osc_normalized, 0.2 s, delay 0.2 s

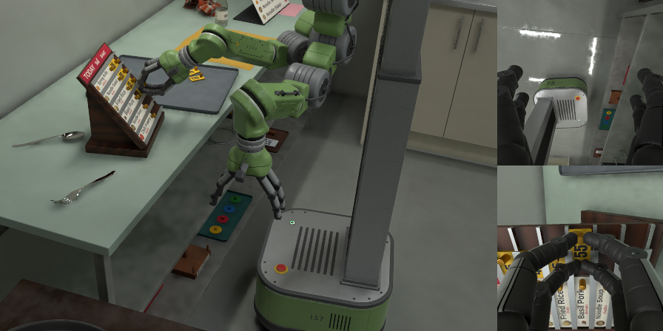R 579 156 120, 79 5 -61, -61 -7 -79, 4, tips 18 -9 147, 18 11 147, -18 6 145, -18 -5 146. L 186 583 90, 0 0 -100, 100 -8 0, 126, tips 18 74 147, 18 -74 147, -18 -74 147, -18 74 147. Base. Camera -12 1671 927, 15 -82 -56, -98 -21 4

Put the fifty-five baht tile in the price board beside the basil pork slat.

[-0.004, 0.042, -0.002, 0.000, 0.000, 0.000, 1.00, 0.000, 0.000, 0.000, 0.000, 0.000, 0.000, 0.000, 0.000, 0.000, 0.000, 0.000, 0.000, 0.000, 0.000, 0.000, 0.000, 0.000, 0.000, -1.00, 0.000, 0.000, 0.000, 0.000, 0.000, 0.000, 0.000, 0.000, 0.000, 0.000, 0.000, 0.000, 0.000, 0.000, 0.000]
